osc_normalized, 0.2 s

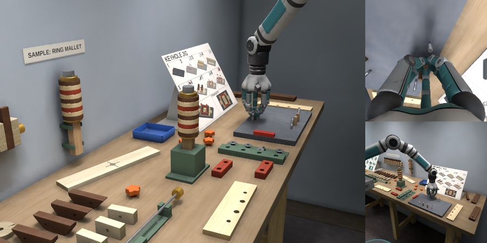R 560 -395 887, 0 0 -100, 81 -59 0, 5, tips 0 -10 146, 9 -3 147, 6 8 147, -7 9 146, -10 -3 146. Base. Camera 206 933 1309, 42 -85 -32, -90 -44 -1

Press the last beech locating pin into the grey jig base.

[0.005, -0.003, 0.034, 0.000, 0.000, 0.000, 0.55, 0.000, 0.000, 0.000, 0.000, 0.000, 0.000, 0.000, 0.000, 0.000, 0.000, 0.000, 0.000, 0.000, 0.000, 0.000, 0.000, 0.000, 0.000]
